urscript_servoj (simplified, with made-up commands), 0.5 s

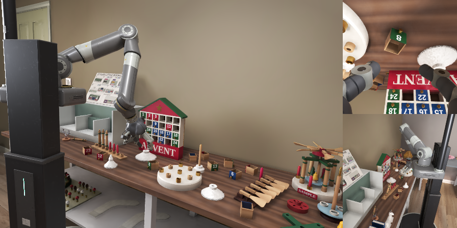R joints 49 57 -37 132 -46 -66 -53, 213 -411 146, 46 -20 -87, 37 93 -2, 60, tips 0 -43 176, 30 124 157, 0 41 178, -30 125 157. Torso joints 936. Base. Camera -847 -867 517, 95 28 -16, 29 -96 5
servoj([0.8505, 0.9905, -0.6396, 2.3066, -0.7956, -1.1574, -0.9242])
rq_move(154)
set_thumb([0.000, -0.043, 0.176])
set_index([0.030, 0.124, 0.157])
set_middle([0.000, 0.041, 0.178])
set_ring([-0.030, 0.125, 0.157])
set_torso([0.936])
set_base([0.000, 0.000, 0.0000])

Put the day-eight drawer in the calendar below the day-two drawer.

servoj([0.9350, 1.0787, -0.4919, 2.3174, -0.4812, -1.2164, -0.9581])
set_index([0.030, 0.124, 0.158])
set_base([0.000, 0.000, 0.0002])
